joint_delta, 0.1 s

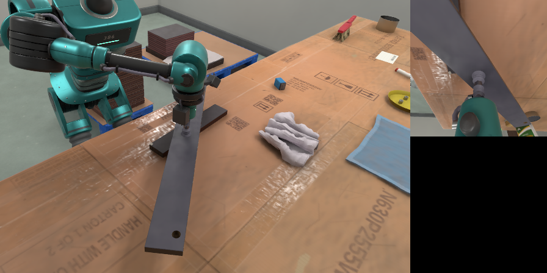R joints 138 14 -110 66 -68 84 -68, 518 -8 76, 0 0 -100, 90 43 0, 0. Torso joints 355. Camera 953 -362 522, -56 54 -63, 64 77 9

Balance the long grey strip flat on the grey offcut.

R512484491530516487656500 T501
